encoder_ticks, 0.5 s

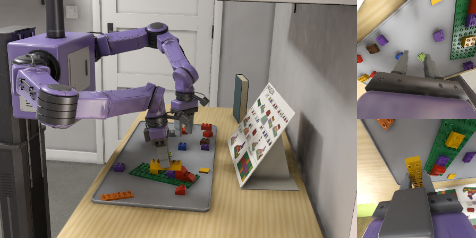R joints 86 56 84 120 -80 -91 -93, 468 -178 105, 21 3 -98, -12 99 0, 31. L joints 104 32 65 101 74 85 2, 485 100 110, 0 0 -100, -63 -78 0, 42. Torso joints 703. Base. Camera 688 -1427 655, -14 94 -31, 99 15 3
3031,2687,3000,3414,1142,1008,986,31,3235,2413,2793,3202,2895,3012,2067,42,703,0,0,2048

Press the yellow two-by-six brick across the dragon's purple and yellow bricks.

3055,2459,2954,3367,1154,940,1405,21,3304,2671,2675,3315,2858,2985,1736,42,706,0,0,2048
